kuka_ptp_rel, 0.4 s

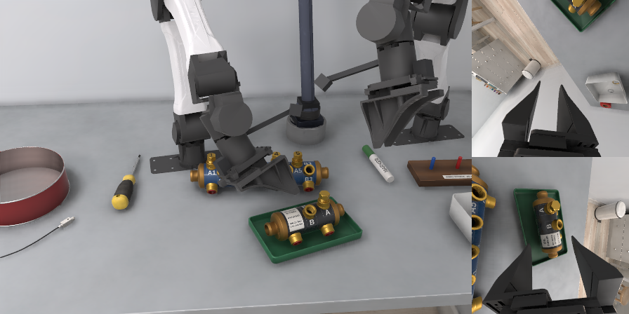R joints 9 -20 139 31 69 88, 322 -155 97, 40 43 -81, 84 17 51, 75. L joints 48 28 49 79 116 79, 394 -18 225, 57 2 -82, -50 81 -32, 36. Camera 999 -387 636, -82 17 -55, 20 98 0

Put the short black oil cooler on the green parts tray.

R: PTP_REL {A1 -0.76, A2 -1.72, A3 -1.94, A4 4.13, A5 -0.41, A6 -0.68}
